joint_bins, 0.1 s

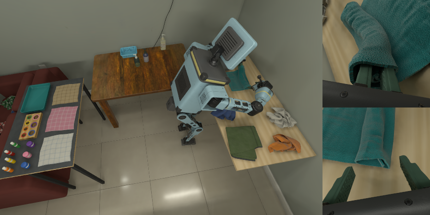R joints 95 17 -80 68 -76 56 -75, 592 32 905, 2 68 -73, 91 28 29, 76. L joints 83 44 -64 54 -57 79 -162, 589 293 873, 0 -79 -62, -35 58 -74, 13. Torso joints 439. Base. Camera -406 -939 2207, 5 55 -83, 99 -14 -4

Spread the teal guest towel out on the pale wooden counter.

128 126 129 124 130 130 127 195 128 128 128 128 128 128 128 31 128 128 128 128
